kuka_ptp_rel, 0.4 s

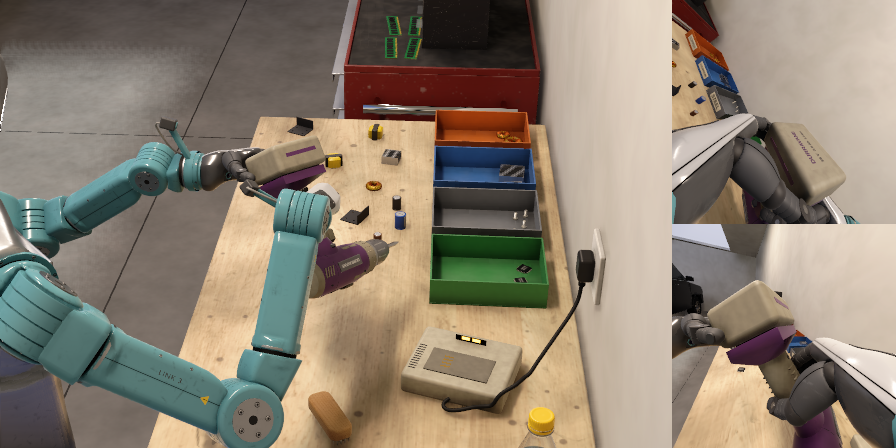R joints 49 29 -11 111 60 -83 36, 546 -152 212, 5 62 -78, 97 15 19, 19, tips 15 27 123, 20 61 124, 4 60 125. L joints 50 11 -42 104 32 -34 114, 550 -96 283, 6 -98 18, -98 -3 18, 96, tips 14 10 122, 20 -114 118, 2 -107 124. Torso joints 311. Camera -362 -1346 1117, 54 66 -52, 77 -64 -1

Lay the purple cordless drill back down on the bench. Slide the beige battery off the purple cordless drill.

R: PTP_REL {A1 -0.08, A2 0.00, A3 -0.07, A4 0.23, A5 -0.32, A6 0.06, A7 0.17}
R: GRIP(4.1)
R: SET_index({index_x 0.0, index_y -1.0, index_z -1.2})
L: PTP_REL {A1 1.29, A2 1.31, A3 0.93, A4 1.12, A5 1.93, A6 -1.39, A7 0.17}
L: GRIP(91.1)
L: SET_thumb({thumb_x -0.7, thumb_y -1.6, thumb_z -0.7})
L: SET_middle({middle_x 0.0, middle_y -1.4, middle_z -0.2})
